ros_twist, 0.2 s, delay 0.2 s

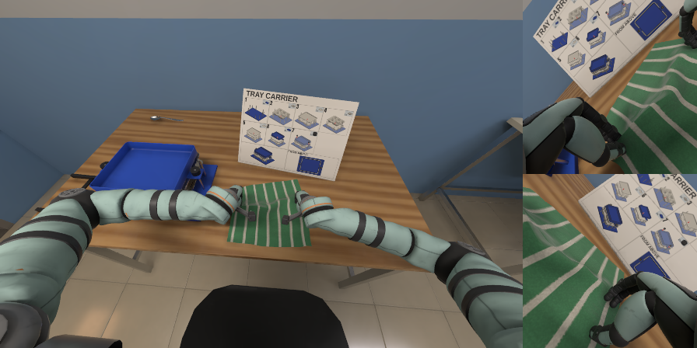R 444 -102 13, 4 0 -100, 100 4 4, 38, tips 12 14 104, 18 65 105, 4 64 105. L 428 109 49, 2 0 -100, -100 1 -2, 0, tips 13 -25 104, 17 -37 104, 6 -37 105. Base. Head 4 44. Camera 139 6 582, 62 5 -78, 7 -100 -1

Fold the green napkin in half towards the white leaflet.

right_twist: {linear: {x: 0.000, y: 0.000, z: 0.000}, angular: {x: 0.00, y: 0.00, z: 0.00}}
right_gripper: {position: 0.019}
right_thumb: {thumb_x: 0.002, thumb_y: 0.026, thumb_z: -0.001}
right_index: {index_x: 0.001, index_y: -0.028, index_z: -0.004}
right_middle: {middle_x: 0.000, middle_y: -0.025, middle_z: 0.000}
left_twist: {linear: {x: 0.000, y: 0.000, z: 0.000}, angular: {x: 0.00, y: 0.00, z: 0.00}}
left_gripper: {position: 0.000}
left_thumb: {thumb_x: 0.000, thumb_y: 0.000, thumb_z: 0.000}
left_index: {index_x: 0.000, index_y: 0.000, index_z: 0.000}
left_middle: {middle_x: 0.000, middle_y: 0.000, middle_z: 0.000}
cmd_vel: {linear: {x: 0.000, y: 0.000}, angular: {z: 0.00}}
head: {pan: 0.00, tilt: 0.00}
